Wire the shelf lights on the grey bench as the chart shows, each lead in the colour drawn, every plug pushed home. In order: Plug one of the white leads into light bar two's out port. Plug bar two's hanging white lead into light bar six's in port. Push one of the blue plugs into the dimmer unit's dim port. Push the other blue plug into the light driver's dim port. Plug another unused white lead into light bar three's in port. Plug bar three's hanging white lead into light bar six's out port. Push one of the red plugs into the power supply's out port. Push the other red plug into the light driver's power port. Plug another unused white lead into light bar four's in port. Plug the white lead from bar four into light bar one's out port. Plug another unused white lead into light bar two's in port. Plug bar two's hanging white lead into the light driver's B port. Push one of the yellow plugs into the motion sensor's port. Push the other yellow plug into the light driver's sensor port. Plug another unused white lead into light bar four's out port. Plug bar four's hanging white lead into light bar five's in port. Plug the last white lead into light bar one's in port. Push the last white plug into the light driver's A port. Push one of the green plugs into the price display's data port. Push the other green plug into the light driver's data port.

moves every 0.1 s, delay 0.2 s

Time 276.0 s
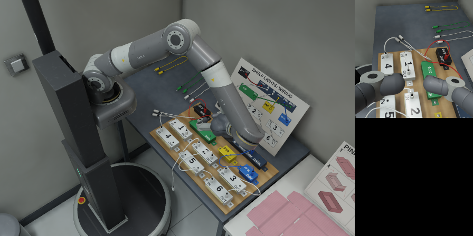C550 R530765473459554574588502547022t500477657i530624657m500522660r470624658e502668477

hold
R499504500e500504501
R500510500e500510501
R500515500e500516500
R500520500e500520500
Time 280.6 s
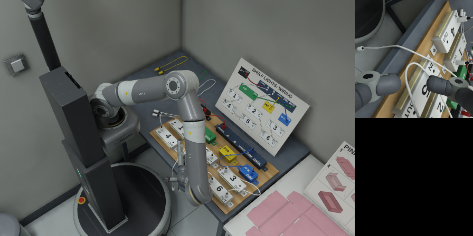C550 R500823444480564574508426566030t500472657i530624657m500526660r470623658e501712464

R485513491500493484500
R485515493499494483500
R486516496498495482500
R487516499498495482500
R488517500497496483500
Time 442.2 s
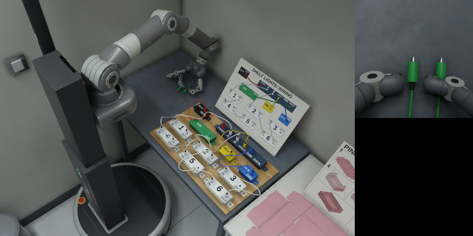C550 R510839586454579459423487562021t500477657i530624657m500521660r470624657e484718571

hold
Rm500495500
Rt500503501m500495500
Rt500502501m500495500
Rt500503501m500495500
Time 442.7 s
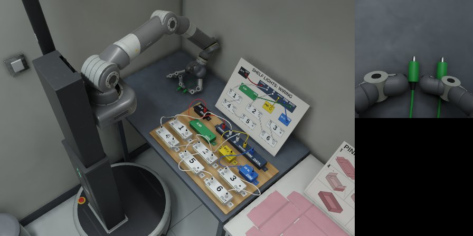C550 R510839586454579459423487562011t500482657i530624657m500516660r470624657e483718571

Rt500503500m500495500
R499501500t500501499m500496498
Rt500502498i500497503m500495496r500498502
Rt500504498i500494505m500493496r500497503
Rm500492496r500496504
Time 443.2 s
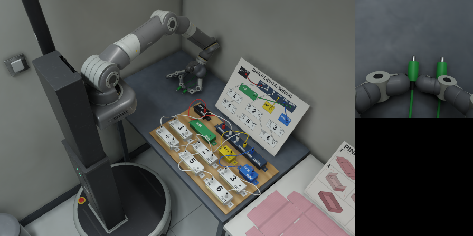C550 R510839586454579459422487562007t500483658i530624657m500512660r470624658e483718571

Rt500505498r500496503
Ri500495504m500491496r500497503
Rt500506497i500495504m500490495r500498501
hold
R499499500t500507497i500497502m500489494r500498501
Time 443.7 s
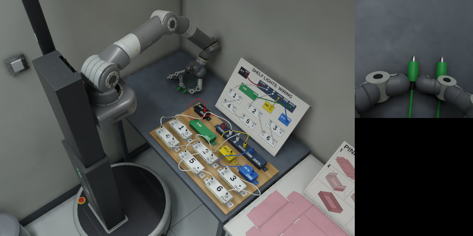C550 R510839586454579459422487562006t500483658i530615665m500512660r470618663e483718571

R499494500i500498501m500488493r500494505
R500487500t500508496i500497502m500487493r500492506
R500481500t500509495i500495503r500492505
R500480500t500508496i500492505r500495503
R500480500i500492505r500493504
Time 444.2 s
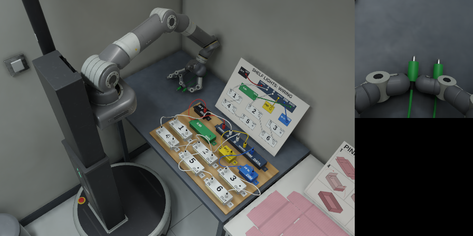C550 R510834586454579459423487562006t500483658i530611668m500512660r470610668e483713571

R500486499i500492505r500492505
R500493499i500493504r500492505
Rr500493503
hold
hold
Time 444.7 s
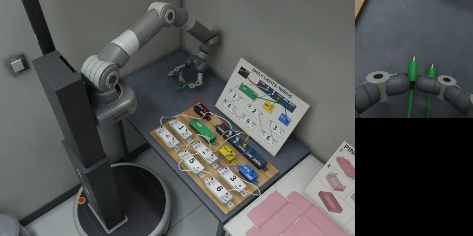C550 R510828586454579459423487562006t500483658i530599675m500512661r470600674e482708571

R501490498i500498501r500497501e503491496
R502478495
R503466492t500509495m500486492
R503458490t500508496m500487493
R504453488499501499500t500509495i500499500m500486492
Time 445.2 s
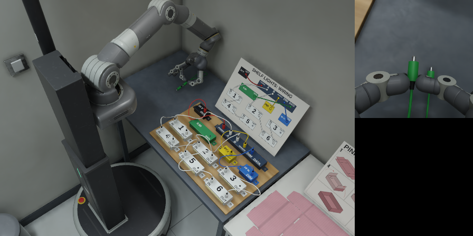C550 R511819584454579459422487562006t500483658i530597676m500512661r470595676e481700569

R505453484498502497500t500510494m500484490
R506463480497504493500t500512493i500499500m500481489e487462490
R507476477496506488500t500513492i500498500m500479487e484467493
R507489476495507485500t500515491m500477485e480474498
R506496478495508484500t500516489m500475482
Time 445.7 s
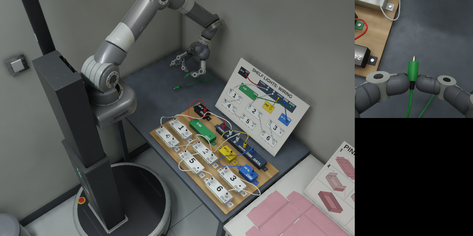C550 R514798575461583460426498567006t500483658i530595676m500512661r470595676e474678564

R506499479496508485500
R506500478496508485500e476489506
R506500478497508484500e471492510
R506499479497508484500e468496513
R506499480498508484500e468498513
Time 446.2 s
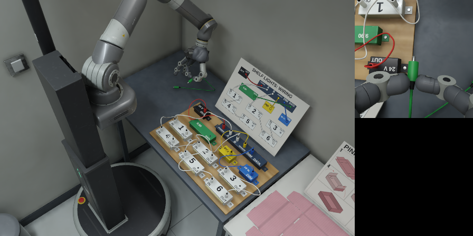C550 R518797562480589458441523577006t500483658i530594676m500512661r470595676e462670567

R506500479498508484500e471498510
R506500478498508484500e471502512
R506499479499508484500e471504512
R506500480500508484500
R506500479500508483500
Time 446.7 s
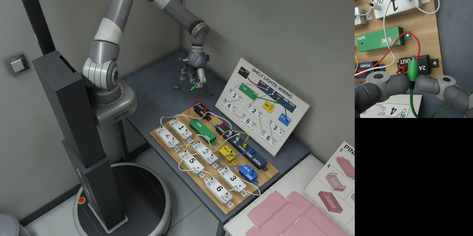C550 R521797550500590457465540584006t500483658i530594676m500512661r470595676e446671573

R506500478500508483500
R505500478501507484500
R505501479502508484500
R506501478502508484500
R506501478502508484500
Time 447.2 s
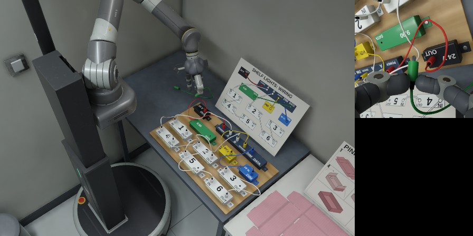C550 R525797538521588457493545589006t500483658i530594676m500512661r470595676e436672576

R506501479503508484500
R506500479503507484500e492505504
R505500479504507484500
R505501479504507484500
R506501478504507484500
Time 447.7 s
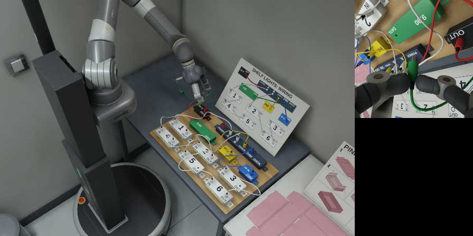C550 R529797526541581457520538590006t500483658i530594676m500512661r470595676e431676579

R506501479505506484500
R506501478506506485500
R506502478506506485500
R506504478506506484500e530495492
R507513476506505485500e543505492
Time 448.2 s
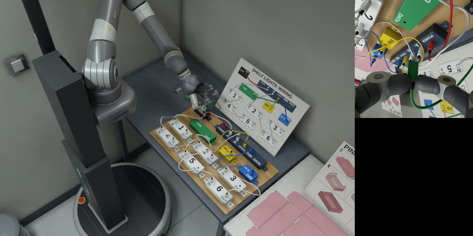C550 R533797514558570458541520589006t500483658i530594676m500512661r470595676e437675578

R508525474506504487500e552519496
R508535478504502492500e549532500
R506538483502501497500e540537502
R503532488e528532501
R502523492e518523500
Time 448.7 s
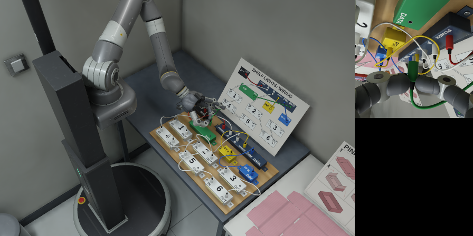C550 R537812501568560459549504587006t500483658i530594676m500512661r470595676e461687577

R501512496t500516491i500500501m500476484r500499501
Rt500514492i500499501m500478486
Rt500511494i500496502m500483490r500496502
Rt500509495i500497501m500486492r500497501
Ri500499500r500499500
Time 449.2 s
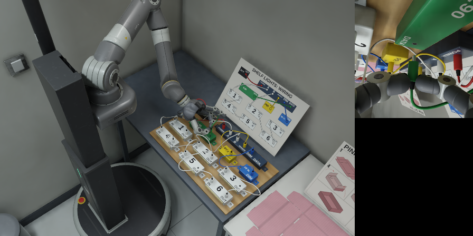C550 R537818499568561459549503587006t500483659i530594677m500512661r470594677e466693577

Ri500501500
hold
R500501500
R500505500499500498500i500501500r500502500
R500508499499500496500
R499508500m500485491
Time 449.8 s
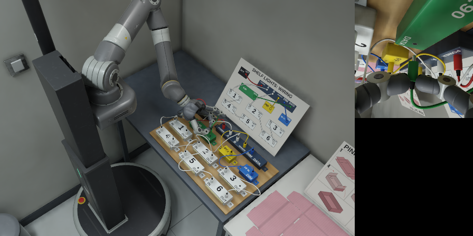C550 R538818499568561459549503587006t500483659i530594677m500512661r470593677e466695577

R499507500t500511493m500482489
R500506500t500511494i500499500m500483490r500499500
R500506500m500482489
R499505500t500513493m500480488
R499504500t500514491m500478485
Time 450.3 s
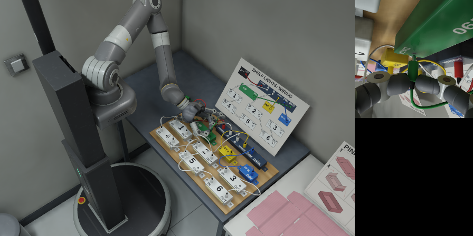C550 R538822499570559459549502587006t500483659i530594677m500512661r470594677e467700578

Rt500516490m500475483
R500502500t500517489m500473482
hold
hold
R500503500
R500505500e498508503
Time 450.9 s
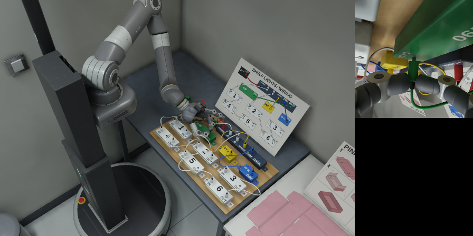C550 R537823499570558459550502587006t500483659i530594677m500512661r470594677e467701579

R500506500
R500506500
R501507499
R501509499
R500509500
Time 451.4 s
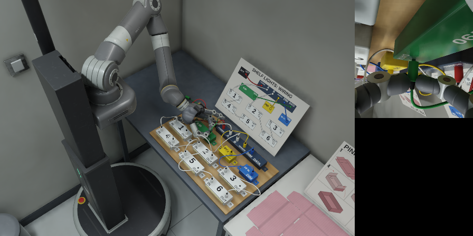C550 R538824499570558458550502587006t500483659i530594677m500512661r470594677e466703579

R500507500
hold
hold
R500504500
R500503500i500501499r500501499
R500502500t500512492i500508496m500481487r500508496
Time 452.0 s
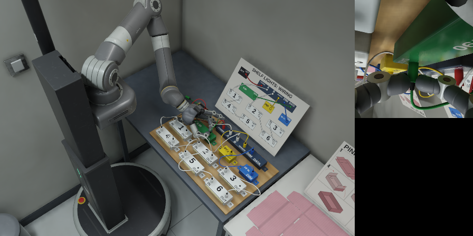C550 R538825499570558458550502587006t500483659i530594677m500512661r470594677e467703579

Rt500502497i500517491m500495495r500517491
Rt500496500i500523486m500506499r500523486
Rt500494500i500523484m500508499r500521486
Rt500494500i500519485m500509500r500514489
Rt500497500m500504501r500508493
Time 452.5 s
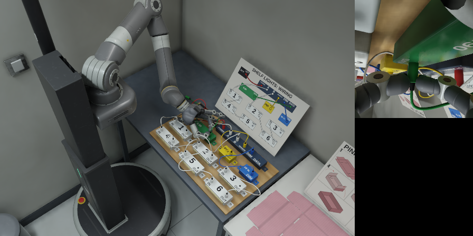C550 R537825499570559459549503587009t500482658i530613666m500514659r470613666e467704579

Ri500503498m500501500
Ri500498502
hold
hold
hold
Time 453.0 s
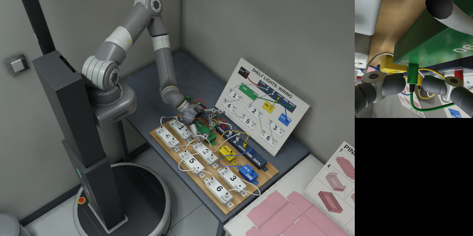C550 R538825499570558459549503587019t500478658i530626656m500520660r470624657e467704579

R497490502t500498500m500502500
R492479505e485479502
R482471509e472471504
R476468514500502499500e463467504
R485468512503507496500e466468501
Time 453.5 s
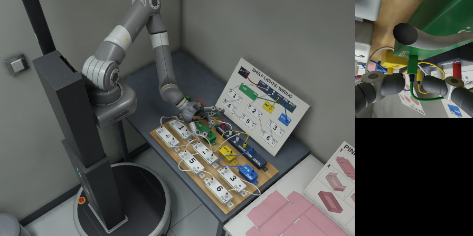C550 R535819501570558459549502587022t500476658i530625657m500521660r470624657e460695580

R497472507505512494500e474475498
R507477503506514493500e482484498
R512481502507515491500e488491499
R514482501507515490500e492495500
R514482500507514490500e494496499
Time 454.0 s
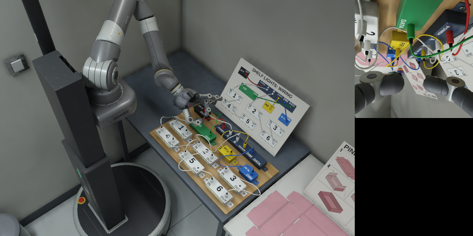C550 R531803505567556451564490576023t500476658i530625657m500522660r470624657e448682579

R514482499506514490500e499494497
R514483499506514490500
R514482500506514489500
R513483500506513489500
R510485500507513490500
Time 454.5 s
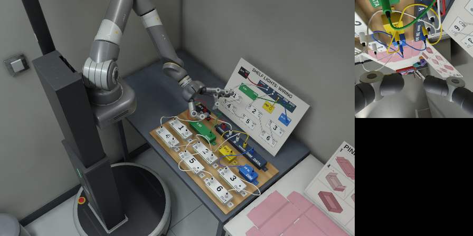C550 R539793505563550440578467554023t500476658i530625657m500522660r470624657e449677576

R506487499507514491500
R503489499508515493500
R500491498509515495500
R496494498509515496500
R494496499509516498500
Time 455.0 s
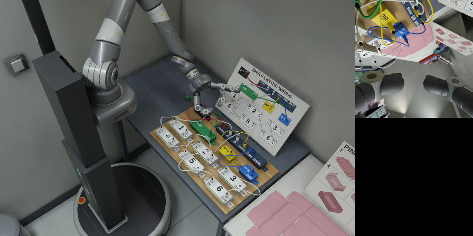C550 R542786504553550431581447525023t500476658i530625657m500522660r470624657e455668568

R493497499508516499500
R493496498508517498500
R493497498507517498500
R493497499506517498500
R492498500505518498500
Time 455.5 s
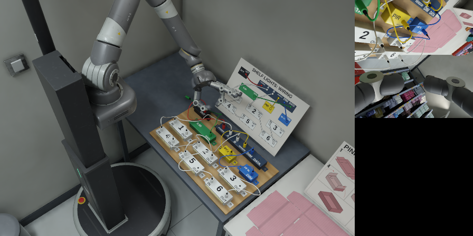C550 R538784503534559426580441490023t500476658i530625657m500522660r470624657e461660558

R492499501505518498500
R492500504506517499500
R491501507507517499500
R491504511508517499500
R490505514509517500500
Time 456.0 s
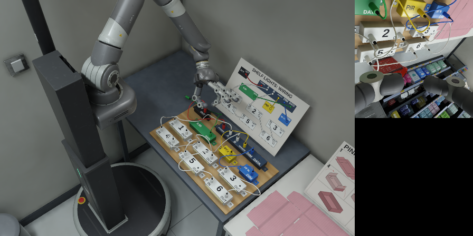C550 R533783505511566426569441458023t500476658i530625657m500522660r470624657e467658553

R490506515510517501500
R490507516510516501500
R491508517509516501500
R491508519508516502500
R491509520509517502500
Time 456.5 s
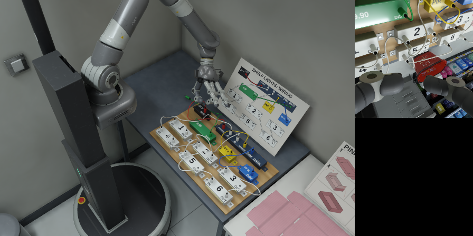C550 R527787513489578438551451429023t500476658i530625657m500522660r470624657e472657547

R492510521509517502500
R493510522509517502500
R495511524509517502500e514504490
R495512526508517502500e515506491
R495513526508517502500
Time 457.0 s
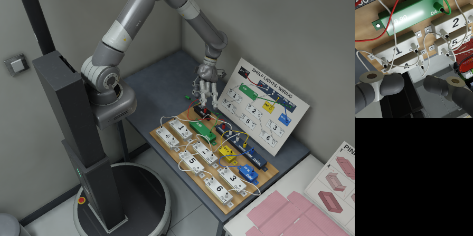C550 R522792526470586458526465410023t500476658i530625657m500522660r470624657e479660543

R496513527508517503500
R496512527508517503500
R495513526507517503500
R495513525506517504500
R496514524505518505500
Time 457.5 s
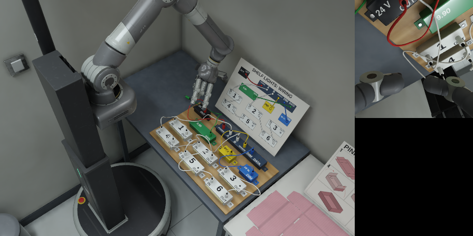C550 R519799542456588483496479402023t500476658i530625657m500522660r470624657e487665540

R497514522504518504500
R496514521504518504500
R495514521503518505500
R496514519502518506500
R496514519502517506500
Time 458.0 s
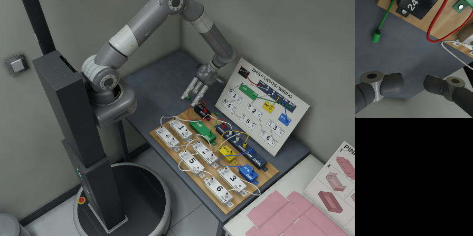C550 R517807556446584506464484408023t500476658i530625657m500522660r470624657e493673540

R495514519501517506500
R495516519501517507500
R497524516501514506500
R498532511501510505500
R499531506501506503500
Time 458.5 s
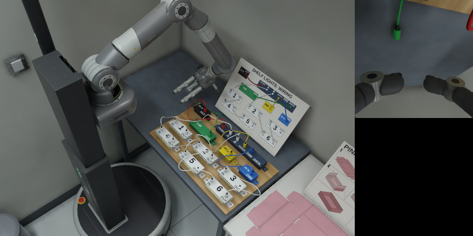C550 R515815567441577526439479424023t500476658i530625657m500522660r470624657e500683540

R499524501
R499513499500500499500
hold
R500500500
hold
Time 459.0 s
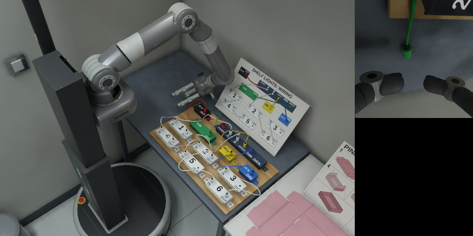C550 R514827570440574531435477428023t500476658i530625657m500522660r470624657e503692541

R500501500
R500507500501500499500
R499513500502500498500
R499518500502500498500
R500520500
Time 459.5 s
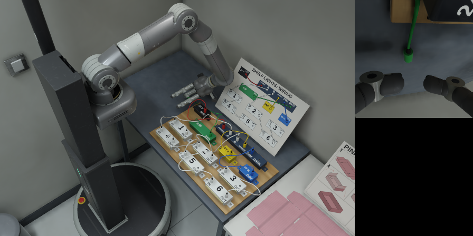C550 R514830570442575532434479428023t500476658i530625657m500522660r470624657e504694541

R500519500
R500514500
R500508500
hold
hold
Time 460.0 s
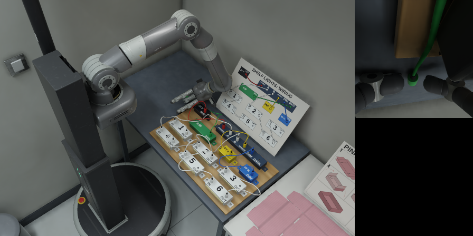C550 R514839570442575532434481427022t500477657i530625657m500522660r470624657e506701541

R500501499
hold
Rt500504501m500496500
Rt500505501m500495500
Rm500495500
Rt500504500m500495500
